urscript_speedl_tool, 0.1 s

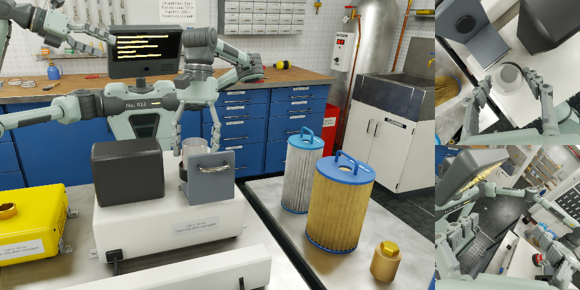R -308 92 881, 79 41 45, 59 -35 -73, 116. L -47 283 613, -4 95 -31, -99 0 14, 71. Camera 450, 1 40 92, 100 -1 0

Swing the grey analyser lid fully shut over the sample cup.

speedl(in_tool([0.000, 0.000, 0.000, 0.00, 0.00, 0.00]), a=5) # right
rq_move(0) # right
speedl(in_tool([0.000, 0.000, 0.000, 0.00, 0.00, 0.00]), a=5) # left
rq_move(83) # left
